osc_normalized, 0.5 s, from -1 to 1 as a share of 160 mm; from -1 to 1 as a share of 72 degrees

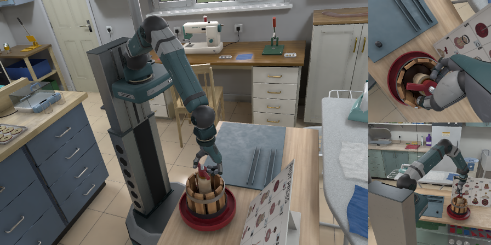R 543 -227 1004, -53 -28 -80, 71 37 -60, 32, tips 15 25 125, 23 70 100, 5 75 105. Base. Camera 1037 -835 1699, -56 64 -53, 79 59 -14

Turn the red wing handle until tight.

[0.000, 0.000, 0.000, 0.000, 0.000, 0.000, 0.90, 0.029, 0.207, -0.095, 0.000, 0.000, 0.000, 0.000, 0.000, 0.000, 0.000, 0.000, 0.000]
